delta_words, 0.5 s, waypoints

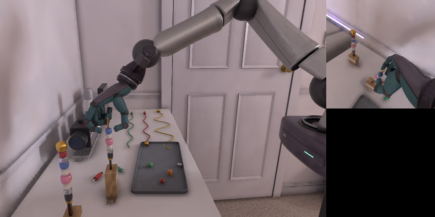R -139 222 527, 6 97 -25, -97 0 -24, 16, tips 17 25 107, 17 68 108, 6 44 72, -10 41 63, -22 40 57. Base. Camera 401, 0 28 96, 100 0 0

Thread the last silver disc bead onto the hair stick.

R left 2 away 14 tipaway 0 close 3t500501500i500499500m500500502r500499503l501499502 B500500500
